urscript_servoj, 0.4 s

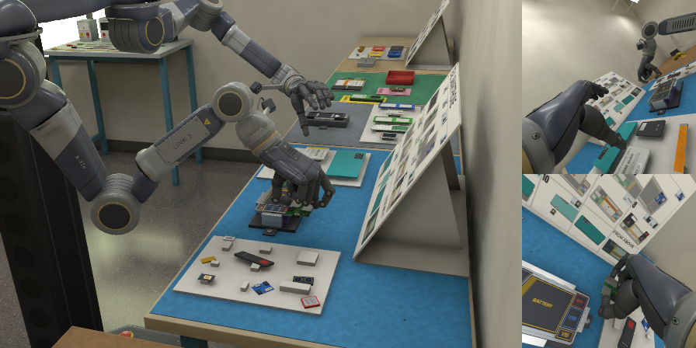R joints -31 31 10 96 -18 -89 17, 537 -52 60, 2 2 -100, 100 -5 2, 25, tips 16 19 107, 17 74 108, 6 45 64, -10 41 58, -21 38 53. L joints 79 89 -128 78 -155 -64 -131, 476 304 117, 43 -64 -64, -36 53 -77, 96, tips 15 12 123, 21 -106 124, 4 -106 125, -13 -107 122, -28 -104 102. Torso joints 542. Base. Camera 749 -922 528, -29 87 -40, 95 30 -4
servoj([-0.5369, 0.5391, 0.1816, 1.6698, -0.3185, -1.5573, 0.3009]) # right
rq_move(188) # right
set_thumb([0.016, 0.019, 0.107]) # right
set_index([0.017, 0.074, 0.108]) # right
set_middle([0.006, 0.045, 0.064]) # right
set_ring([-0.010, 0.041, 0.058]) # right
set_little([-0.021, 0.038, 0.053]) # right
servoj([1.3848, 1.5585, -2.2379, 1.3684, -2.6970, -1.1225, -2.2795]) # left
rq_move(0) # left
set_thumb([0.015, 0.012, 0.123]) # left
set_index([0.021, -0.106, 0.124]) # left
set_middle([0.004, -0.106, 0.125]) # left
set_ring([-0.013, -0.107, 0.122]) # left
set_little([-0.028, -0.104, 0.102]) # left
set_torso([0.542])
set_base([0.000, 0.000, 0.0000])

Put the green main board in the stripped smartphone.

servoj([-0.7151, 0.5422, 0.0930, 1.6461, -0.3995, -1.5784, 0.5211]) # right
rq_move(228) # right
set_thumb([0.016, 0.022, 0.106]) # right
set_index([0.017, 0.069, 0.107]) # right
set_little([-0.020, 0.038, 0.053]) # right
servoj([1.3845, 1.5587, -2.2377, 1.3690, -2.6968, -1.1215, -2.2796]) # left
set_base([0.000, 0.000, -0.0002])
